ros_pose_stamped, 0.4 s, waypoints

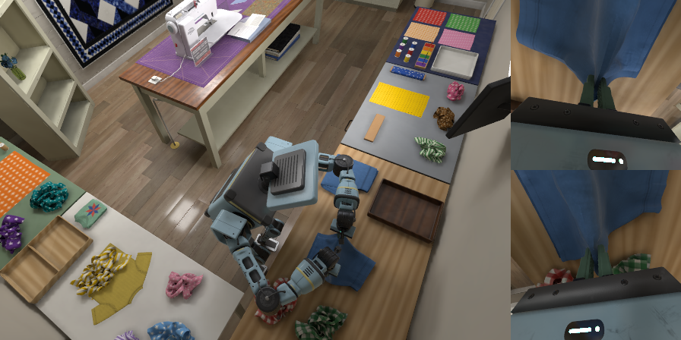R 512 -173 124, 8 0 -100, 100 -1 8, 9. L 516 32 124, 8 -1 -100, -100 3 -8, 8. Base. Camera 485 -613 1576, -32 47 -82, 88 47 -8
right_pose: {position: {x: 0.5121, y: -0.1730, z: 0.1241}, orientation: {x: 0.711, y: 0.702, z: 0.031, w: 0.028}}
right_gripper: {position: 0.0094}
left_pose: {position: {x: 0.5163, y: 0.0321, z: 0.1239}, orientation: {x: -0.697, y: 0.716, z: -0.030, w: 0.024}}
left_gripper: {position: 0.0084}
base: {forward: 0.0000, left: 0.0000, turn_left: 0.000}

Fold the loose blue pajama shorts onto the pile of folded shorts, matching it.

right_pose: {position: {x: 0.5198, y: -0.1339, z: 0.1538}, orientation: {x: 0.710, y: 0.701, z: 0.049, w: 0.047}}
right_gripper: {position: 0.0054}
left_pose: {position: {x: 0.5243, y: 0.0712, z: 0.1520}, orientation: {x: -0.696, y: 0.715, z: -0.049, w: 0.044}}
left_gripper: {position: 0.0041}
